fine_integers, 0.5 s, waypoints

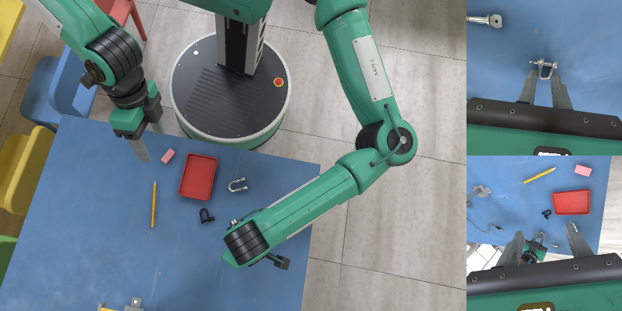R 560 46 1046, 33 26 -91, -93 -9 -37, 64. L 675 297 820, 0 -1 -100, 96 -26 0, 23. Camera 701 275 1727, -25 -9 -96, -36 93 1
55963,4560,104643,-20499,17725,-1135,6427,67467,29735,82019,24936,19036,-99,2290

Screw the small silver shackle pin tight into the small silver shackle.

55928,4518,104649,-20499,17726,-1137,6427,67478,29775,81088,24938,19041,-99,0
